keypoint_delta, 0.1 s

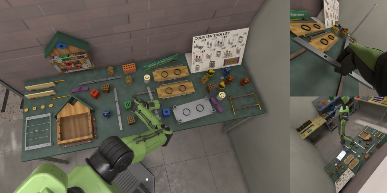R 60 1301 460, 13 99 7, 94 -14 30, 12, tips 15 33 124, 22 60 126, 5 60 125, -10 36 60. Base. Camera 1381, -1 92 38, 100 1 0

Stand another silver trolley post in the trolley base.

R498490499513499506492502499t505538480i498479491m500483490r500500500 B500500500
